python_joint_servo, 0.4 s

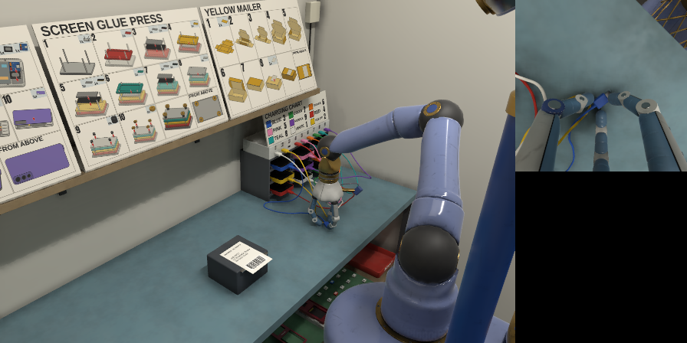R joints 75 55 59 101 -55 60 -88, 446 -265 18, -3 0 -100, -7 100 0, 25, tips 0 -21 147, 18 10 146, -17 10 147. Torso joints 462. Base. Camera -129 725 759, 59 -67 -45, -75 -66 0
arm.servo_j([1.302, 0.957, 1.031, 1.764, -0.962, 1.053, -1.530])
arm.gripper.move(0.025)
arm.move_thumb(0.000, -0.021, 0.147)
arm.move_index(0.018, 0.010, 0.146)
arm.move_middle(-0.017, 0.010, 0.147)
torso.move(0.462)
base.move(0.000, 0.000, 0.000)

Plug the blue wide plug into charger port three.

arm.servo_j([1.297, 0.963, 1.023, 1.765, -0.969, 1.043, -1.526])
arm.gripper.move(0.024)
arm.move_thumb(0.000, -0.019, 0.147)
arm.move_index(0.017, 0.010, 0.147)
arm.move_middle(-0.016, 0.009, 0.147)
